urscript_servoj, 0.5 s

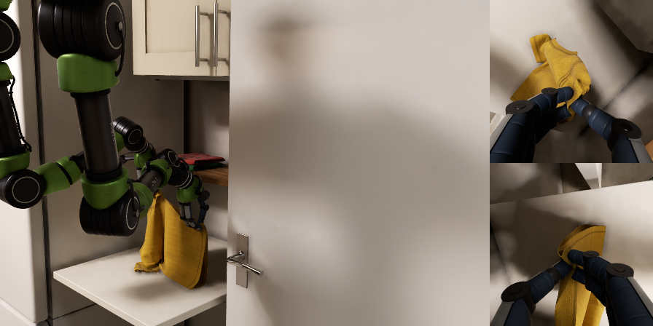R joints -33 8 95 -32 -57 -141, 573 14 1058, 27 -1 -96, -96 0 -27, 0, tips 0 -8 146, 12 4 147, -12 5 147. L joints -3 2 115 -23 -69 -145, 573 238 1132, 27 0 -96, 83 51 23, 0, tips 0 7 145, 12 -6 146, -12 -5 146. Torso joints 838. Camera -379 -1027 1492, 73 66 -17, 67 -74 2
servoj([-0.5757, 0.1421, 1.6571, -0.5665, -0.9947, -2.4630]) # right
rq_move(255) # right
set_thumb([0.000, -0.008, 0.146]) # right
set_index([0.012, 0.004, 0.147]) # right
set_middle([-0.012, 0.005, 0.147]) # right
servoj([-0.0509, 0.0374, 2.0154, -0.4015, -1.1985, -2.5232]) # left
rq_move(255) # left
set_thumb([0.000, 0.007, 0.145]) # left
set_index([0.012, -0.006, 0.146]) # left
set_middle([-0.012, -0.005, 0.146]) # left
set_torso([0.838])

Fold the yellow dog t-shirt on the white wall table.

servoj([-0.5740, 0.1434, 1.6498, -0.5693, -0.9871, -2.4589]) # right
set_thumb([0.000, 0.018, 0.131]) # right
set_index([0.012, -0.015, 0.137]) # right
set_middle([-0.012, -0.015, 0.137]) # right
servoj([-0.0508, 0.0341, 2.0111, -0.4037, -1.1819, -2.5148]) # left
set_thumb([0.000, -0.017, 0.131]) # left
set_index([0.012, 0.013, 0.137]) # left
set_middle([-0.012, 0.014, 0.136]) # left
